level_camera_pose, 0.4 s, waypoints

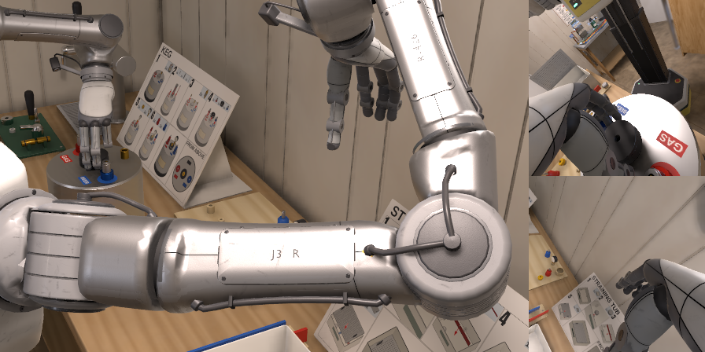R 131 442 969, 0 100 0, 58 0 82, 104, tips 9 -10 133, 25 112 135, 7 113 135, -11 113 131. L -331 751 1461, 1 100 0, -15 0 99, 66, tips 12 -10 134, 26 -92 136, 7 -92 136, -11 -43 71. Base. Camera 980, 1 48 88, 100 -3 0
R533610492500600500558500582104t500500500i500500500m500500500r500500500 L417688615501600500485500599066t500500500i500500500m500500500r500500500 B500500500

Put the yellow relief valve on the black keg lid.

L421679614499600500479500598066
